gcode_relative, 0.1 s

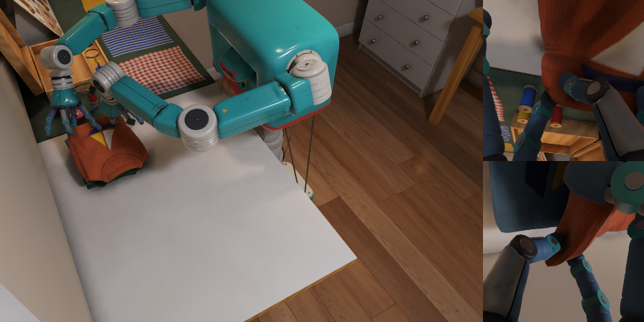R 642 -79 94, 17 52 -84, 39 74 54, 2, tips 0 -7 123, 81 0 120, 0 9 125, -75 0 122. L 509 -68 94, 2 -33 -94, 52 81 -28, 4, tips 0 4 124, 75 0 122, 0 -13 124, -75 0 122. Base. Camera 618 933 982, -31 -57 -76, -88 48 0

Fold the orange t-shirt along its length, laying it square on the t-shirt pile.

T1 G91 G1 X-0.2 Y-0.5 Z-1.0 A0.0 B0.0 C0.0 S0.0
T2 G91 G1 X0.5 Y-0.8 Z-0.5 A-0.3 B-0.2 C0.2 S0.0
